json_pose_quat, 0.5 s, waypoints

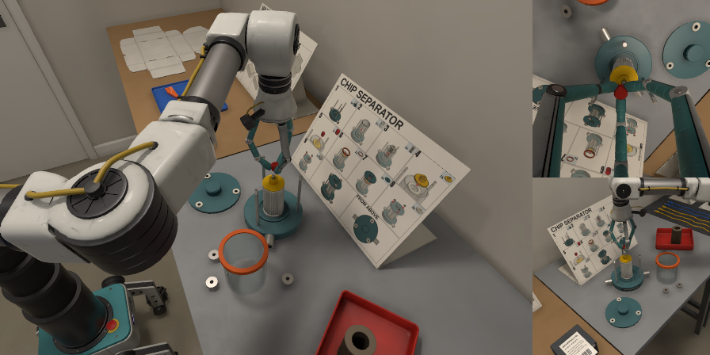R 654 -180 192, 0 -1 -100, 4 100 -1, 13, tips 0 -13 198, 10 6 199, -12 7 198. Base. Camera 421 -658 705, 28 64 -72, 91 -41 -1
{"arm": {"position": [0.654, -0.180, 0.192], "rotation": [0.002, 0.019, 1.000, -0.003], "gripper": 0.013, "thumb": [0.000, -0.013, 0.198], "index": [0.010, 0.006, 0.199], "middle": [-0.012, 0.007, 0.198]}, "base": [0.000, 0.000, 0.000]}

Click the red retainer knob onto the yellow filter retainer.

{"arm": {"position": [0.652, -0.174, 0.187], "rotation": [0.001, 0.024, 1.000, -0.002], "gripper": 0.000, "thumb": [0.000, 0.000, 0.194], "index": [-0.010, -0.005, 0.190], "middle": [0.009, -0.004, 0.189]}, "base": [0.001, 0.000, 0.001]}
